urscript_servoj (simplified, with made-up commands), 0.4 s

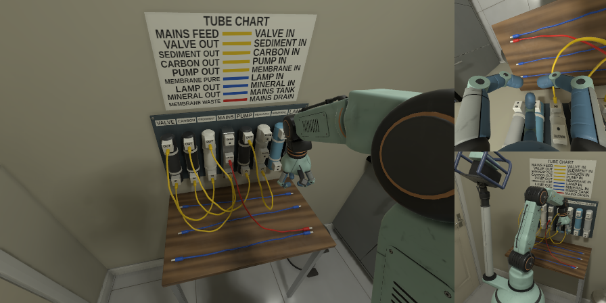R joints 8 12 100 -11 56 -51, 464 -109 1079, 4 -18 -98, 66 74 -11, 26, tips 0 -21 133, 18 11 133, -18 10 132. Torso joints 281. Base. Head -8 36. Camera 59 198 1547, 80 -11 -59, -14 -99 0
servoj([0.1408, 0.2165, 1.7472, -0.1874, 0.9852, -0.8880])
rq_move(208)
set_thumb([0.000, -0.021, 0.133])
set_index([0.018, 0.011, 0.133])
set_middle([-0.018, 0.010, 0.132])
set_torso([0.281])
set_base([0.000, 0.000, 0.0000])
set_head([-0.1416, 0.6280])

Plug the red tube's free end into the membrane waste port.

servoj([0.2450, 0.4875, 1.6427, -0.2033, 1.0007, -0.5909])
set_thumb([0.000, -0.022, 0.133])
set_base([0.000, 0.000, -0.0001])
set_head([-0.1399, 0.6288])
